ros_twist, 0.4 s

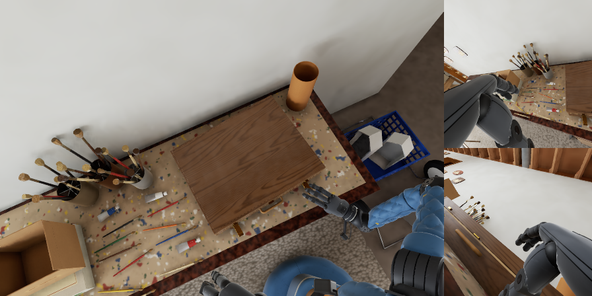R 273 -447 804, 87 -25 -42, 45 7 89, 83, tips 16 -3 124, 28 96 125, 6 96 125, -17 96 121. L 424 -86 1359, 0 0 -100, -100 0 0, 96, tips 17 13 122, 29 -106 123, 6 -107 125, -18 -107 121. Camera 435 -162 1944, 21 -30 -93, -93 -36 -9

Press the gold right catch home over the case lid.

right_twist: {linear: {x: 0.030, y: -0.044, z: 0.007}, angular: {x: 0.00, y: 0.01, z: 0.01}}
right_gripper: {position: 0.083}
right_thumb: {thumb_x: 0.000, thumb_y: 0.000, thumb_z: 0.000}
right_index: {index_x: 0.000, index_y: 0.000, index_z: 0.000}
right_middle: {middle_x: 0.000, middle_y: 0.000, middle_z: 0.000}
right_ring: {ring_x: 0.000, ring_y: 0.000, ring_z: 0.000}
left_twist: {linear: {x: 0.000, y: 0.000, z: 0.000}, angular: {x: 0.00, y: 0.00, z: 0.00}}
left_gripper: {position: 0.096}
left_thumb: {thumb_x: 0.000, thumb_y: 0.000, thumb_z: 0.000}
left_index: {index_x: 0.000, index_y: 0.000, index_z: 0.000}
left_middle: {middle_x: 0.000, middle_y: 0.000, middle_z: 0.000}
left_ring: {ring_x: 0.000, ring_y: 0.000, ring_z: 0.000}
